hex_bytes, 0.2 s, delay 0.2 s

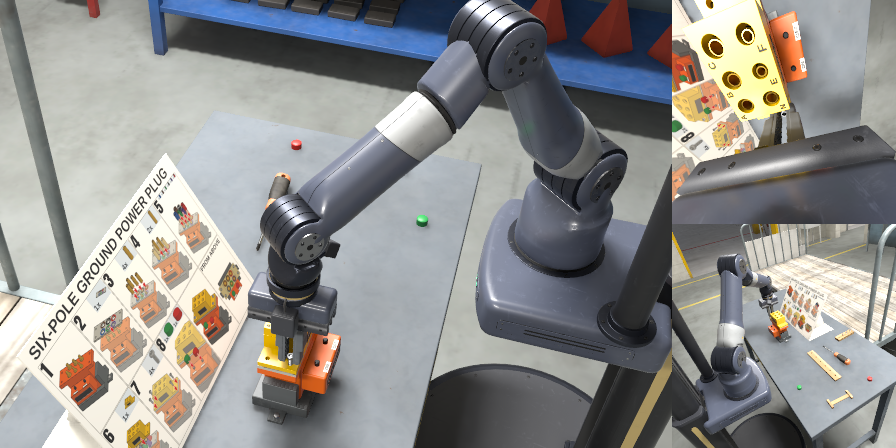R -24 924 738, -2 100 -6, 96 0 -26, 10. Base. Camera 1893, 3 68 74, 100 -4 0

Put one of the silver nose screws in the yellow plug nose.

7EC802804800800800F12800800800
